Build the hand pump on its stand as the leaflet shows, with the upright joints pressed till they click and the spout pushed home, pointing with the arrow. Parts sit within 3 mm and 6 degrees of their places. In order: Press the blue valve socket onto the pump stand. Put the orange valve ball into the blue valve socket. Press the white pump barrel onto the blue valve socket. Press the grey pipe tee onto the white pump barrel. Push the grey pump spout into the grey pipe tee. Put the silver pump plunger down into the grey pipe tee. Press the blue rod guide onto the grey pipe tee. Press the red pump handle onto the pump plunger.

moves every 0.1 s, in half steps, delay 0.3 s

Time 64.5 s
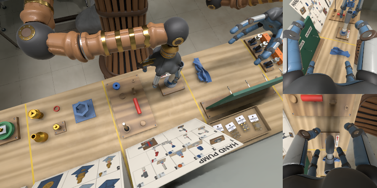C571 R527660330499600499541502591121t500427688i599500684m499568687r403500685e424595324 L621634353438559448422447534195t500610679i610500679m500390679r390500679e612656454

Ri509500492r491500492
R500496503t500505499m500500499r494500495
R498486501t500514500m500492500
R497472503t500514500i501500499m500489500e506482498
R497454503t500509500m500489500e505472496
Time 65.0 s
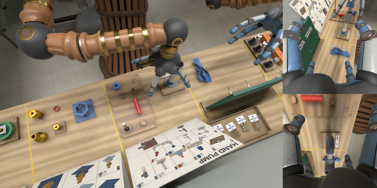C571 R526660329499600499541502591195t500391679i642500661m500608680r358500661e423596324 L620634352438559448422447534195t500610679i610500679m500390679r390500679e612656454

R496438501t500505500m500490500e506462495
R486432493t500503500m500490500
R473432480t500504500m500490500
R455442467t500506500m500490500
R439452454t500507500m500490500
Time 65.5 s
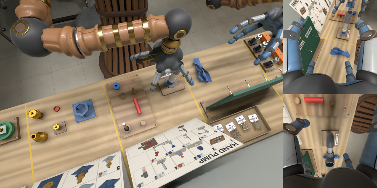C571 R526651329499600499541502591169t500406679i646500657m500595679r354500657e423590324 L620634353438559448422447534195t500610679i610500679m500390679r390500679e612655454

R431466448499502498500t500508500m500489500
R430476446495504497500t500507500m500489500e432490502
R434484451488508489500t500507500m500489500e417496506
R439488454482512481500t500507500m500489500e411504511
R443492459481514480500t500508500m500488500
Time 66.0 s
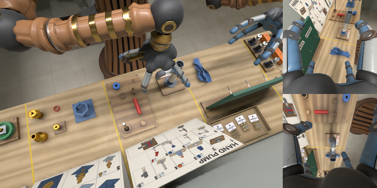C571 R514637319500600498542502591145t500415679i646500657m500580679r354500657e411583323 L620634352438559448422447534195t500610679i610500679m500390679r390500679e612656454

R443494459479516478500t500508500m500488500
R444500458481514477500t500508500m500488500
R446502456482514476500t500511500m500487500
R448504455482514476500t500512500m500487500
R449506454482512476500t500512500m500487500
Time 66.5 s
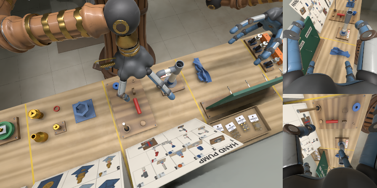C571 R498634305515597482553508585116t500427679i646500657m500563679r354500657e386586326 L620634353438559448422447534195t500610679i610500679m500390679r390500679e612656454

R452510454482512476500t500513499m500487499
R453514453484512474500t500513499m500486499e435558551
R459520451484512474500t500513500m500487500e442562553
R467524450484512474500t500511500m500488500
R480528457487510477500t500511500m500495500
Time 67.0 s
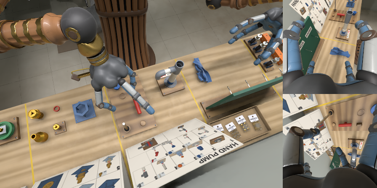C571 R485635291533587464564507576080t500445679i646500657m500544679r354500657e363599337 L620634353438559448422447534195t500610679i610500679m500390679r390500679e612656454

R494530464490508482500t500512500m500495500
R502526475494504489500t500512500
R506520485496502495500t500502499i499500501m500492498r501500501
R503510495t500510494i494500505m500480490r505500504
Rt500502500i500500501m500498499r501500500
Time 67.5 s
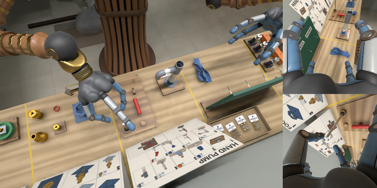C571 R479642278546574451572501569046t500464679i646500657m500530679r354500657e353616350 L620634353438559448422447534195t500610679i610500679m500390679r390500679e612655454

Rt500509498i497500503m500492496r503500503
Rt500512495i493500505m500488493r507500505
R500500500t500498502i502500498m500504504r498500498
R506508495500500497500t500497504m500509506r497500497
R512516490t500495505
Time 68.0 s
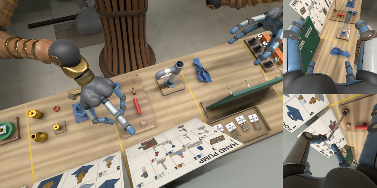C571 R480644276547572449573501568025t500474677i644500659m500519675r356500659e354619351 L620634353438559448422447534195t500610679i610500679m500390679r390500679e612655454

R517526483t500499500i502500498m500501500
R522530479t500501500i501500499m500502500r497500497
R519526482r495500496
R511516488m500502501
R503506495r495500496
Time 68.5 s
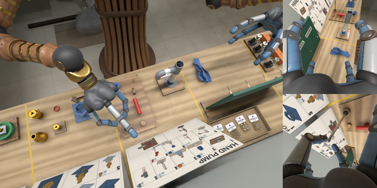C571 R483648273548572449573500569027t500476678i645500658m500522678r358500661e356621350 L620634353438559448422447534195t500610679i610500679m500390679r390500679e612655454

R498500501r496500497
Rr498500498
hold
Rt500502500m500498500
Rt500504500m500496500
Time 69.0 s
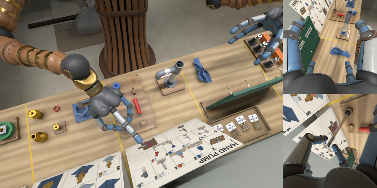C571 R486653270548572449573500569027t500476679i646500657m500523679r355500659e360623349 L620634352438559448422447534195t500610679i610500679m500390679r390500679e612655454

Rt500505500m500496500r498500498
Rt500505500m500495500
Rt500505500m500495500
Rt500505500m500495500
Rt500505500m500495500
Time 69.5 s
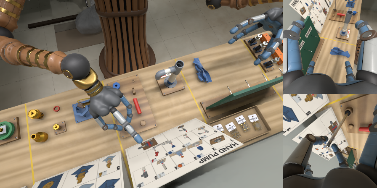C571 R486653270548572449573500568021t500480679i646500657m500520679r356500660e360623349 L620634352438559448422447534195t500610679i610500679m500390679r390500679e612655454

Rt500505500m500495500
Rt500501499m500498499
Rt500511493i497500503m500483489r499500499
R498500501t500521485i494500505m500468476r503500502
Rt500529479i492500506m500460467r507500505
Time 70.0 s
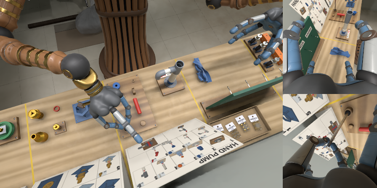C571 R486652270548572449573500568009t500486679i646500657m500515680r357500660e360623349 L620634353438559448422447534195t500610679i610500679m500390679r390500679e612655454

Ri492500506r508500506
Ri492500506m499462469r505500504
Rt500527480i492500505r502500501
Ri492500505
Ri492500505r501500500
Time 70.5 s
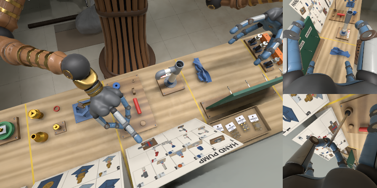C571 R486653270548572449573500568005t500488678i638500663m501512677r367500669e360623349 L620634352438559448422447534195t500610679i610500679m500390679r390500679e612655454

Ri493500504r505500503
R497496503i493500504r507500504
R497482503i493500504r507500504
R498466504
R506454511i494500503r504500502
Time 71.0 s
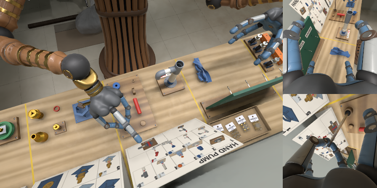C571 R486653270548572449573500568005t500488678i626500671m500512677r371500671e360623349 L620634353438559448422447534195t500610679i610500679m500390679r390500679e612655454

R514444520
R529438536e517466473
R543438553i498500501r503500501e526464468
R552440563500498500500
R556440565
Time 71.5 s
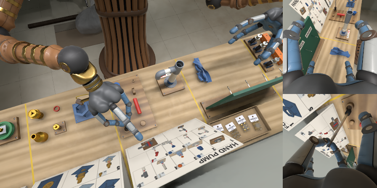C571 R488643272548572449573500568005t500488678i618500676m500512677r379500675e361618346 L620634352438559448422447534195t500610679i610500679m500390679r390500679e612655454

R556442565r503500501
R557444567
R556446568
R557446570
R559448568
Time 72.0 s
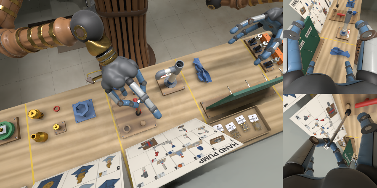C571 R502627288548572449572500569005t500488678i616500677m500512677r383500676e370610337 L620634353438559448422447534195t500610679i610500679m500390679r390500679e612655454

R560448570e574454467
R560448570
R558448571
R558452571
R558452571500498500500
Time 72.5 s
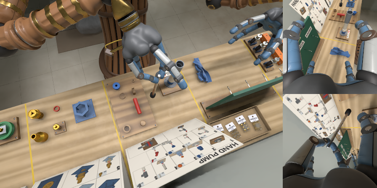C571 R519613306548572449573500569005t500488678i616500677m500512677r385500677e389599328 L620634352438559448422447534195t500610679i610500679m500390679r390500679e612656454

R560454573
R558458571
R555464564e585460500
R546476556e569468503
R529490538
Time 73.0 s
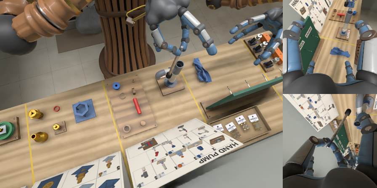C571 R536600325548572450572500569004t500488678i616500677m500512677r385500677e413587323 L620634352438559448422447534195t500610679i610500679m500390679r390500679e612656454

R515502524
R505504512
hold
hold
hold
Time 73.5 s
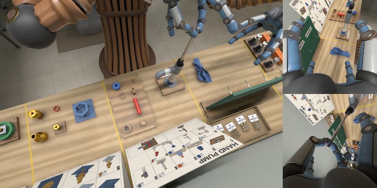C571 R547595338548572450572500569004t500488678i616500677m500512677r385500677e429580323 L621634353438559448422447534195t500610679i610500679m500390679r390500679e612655454

R501500502
R504502502
R501508502
R498512501
R497516503t501527480m498462470
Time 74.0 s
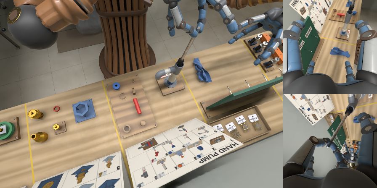C571 R548596338548572450572500569004t500488678i616500677m500512677r385500677e430581323 L620634353438559448422447534195t500610679i610500679m500390679r390500679e612655454

R497518503
R497522503
R497524503
R497526503
R497528503
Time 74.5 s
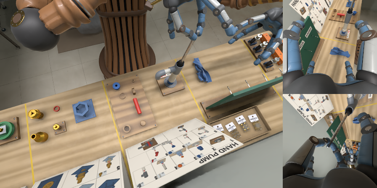C571 R548599338548572450572500569005t500488678i616500677m500512678r385500677e429583324 L620634352438559448422447534195t500610679i610500679m500390679r390500679e612655454

R497532503
R497534503
R497536503
R497538503e494518502
R498542501
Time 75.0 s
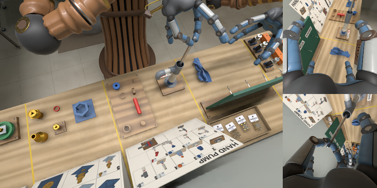C571 R548608338548572450572500569005t500488677i616500677m500512678r385500677e428589324 L620634353438559448422447534195t500610679i610500679m500390679r390500679e612655454

R498544501
R497546503
R495548504
R497544503
R497542503
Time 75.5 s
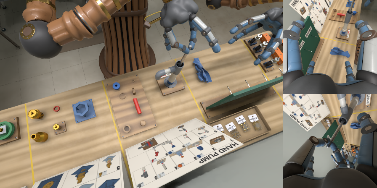C571 R549620338548572450572500569005t500488677i616500677m500512678r385500677e426595325 L620634353438559448422447534195t500610679i610500679m500390679r390500679e612656454

R498534501
R497528503
R497520503
R497514503
R497510503
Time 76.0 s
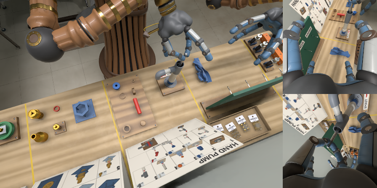C571 R549632338548572450572500569004t500488677i616500677m500512678r385500677e424603326 L620634353438559448422447534195t500610679i610500679m500390679r390500679e612655454

hold
R498500501
hold
hold
R498498504
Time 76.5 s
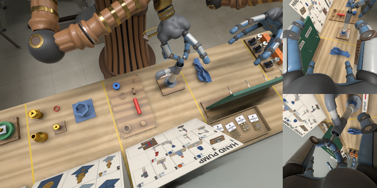C571 R548636338548572450572500569004t500488677i616500677m500512678r385500677e423606327 L620634353438559448422447534195t500610679i610500679m500390679r390500679e612655454

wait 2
Rt501515491m499479487
Rt500499500m500499500
Rm500501500
Rt500499499m500501499
Rt500499499m500502499
Rt500498499m500502499
Rt500491500i513500494m500509500r487500494
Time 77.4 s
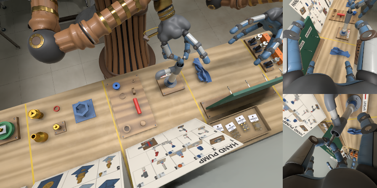C571 R549637338548572450572500569009t500486678i616500677m500514679r385500677e423606327 L620634353438559448422447534195t500610679i610500679m500390679r390500679e612655454

Rt500485501i517500491m500514501r480500489
Rt500482501i517500490m500518501r477500486
Rt500484501i516500489m500517501
Ri514500490r489500491
Ri510500492r493500494
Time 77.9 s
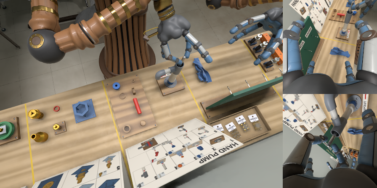C571 R549636338548572450572500569031t500474678i629500671m501525678r370500670e423606327 L620634353438559448422447534195t500610679i610500679m500390679r390500679e612655454

Ri505500495
hold
Ri502500498
Rr499500499
R495496504e500490497
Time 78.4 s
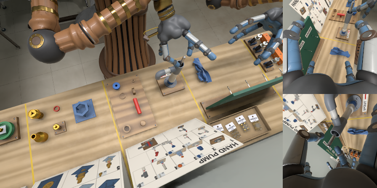C571 R549636338548572450572500569058t500461679i644500659m501539679r355500659e423606327 L620634353438559448422447534195t500610679i610500679m500390679r390500679e612655454

R491490508e500488497
R486482514
R481474518
R475470520501500502500
R468470521503500503500
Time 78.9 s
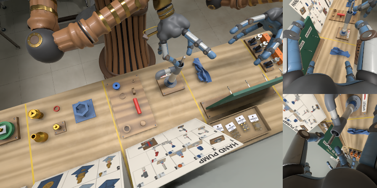C571 R548635339548572450572500569058t500461679i646500657m501539679r354500658e423604326 L620634352438559448422447534195t500610679i610500679m500390679r390500679e612656454

R458476519507500505500
R448486512508500506500
R440498505510502510500
R433508501512502511500
R432516496512502511500
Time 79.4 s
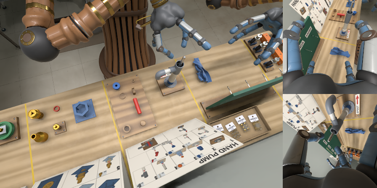C571 R539628344547575453572499570058t500461679i646500657m501539679r354500657e421601326 L620634353438559448422447534195t500610679i610500679m500390679r390500679e612656454

R433522491513502513500e440506503
R435524486513502513500
R435528486513502513500
R437530487513502513500
R439532486513502513500
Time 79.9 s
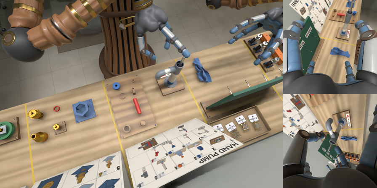C571 R523632343540582460573499569058t500461679i646500657m501539679r354500657e407603326 L620634352438559448422447534195t500610679i610500679m500390679r390500679e612656454

R440534484515502511500
R440536484512502511500
R442536483512502511500
R443536485513502513500
R443538485513502513500e456506516
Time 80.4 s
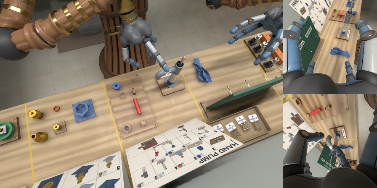C571 R506641339530591470574498567058t500461679i646500657m501539679r354500657e391608330 L620634353438559448422447534195t500610679i610500679m500390679r390500679e612655454

R445540483512502511500e460506517
R446540482512502511500e463508518
R448544484512502511500
R450546484512502511500
R452546485513502513500
